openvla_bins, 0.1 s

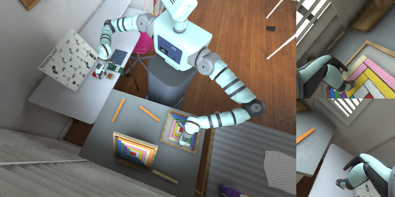R -327 -160 957, 1 40 92, -70 66 -28, 18, tips 12 18 105, 12 61 106, 6 36 62. L 211 273 872, 6 27 96, 33 -92 23, 19, tips 13 -18 104, 13 -62 106, 5 -36 62. Base. Camera 940, 0 -41 -91

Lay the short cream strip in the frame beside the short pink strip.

128 128 128 128 128 128 58 128 128 128 128 128 128 128 128 128 127 128 124 128 128 128 58 128 128 128 128 128 128 128 128 128 128 128 128
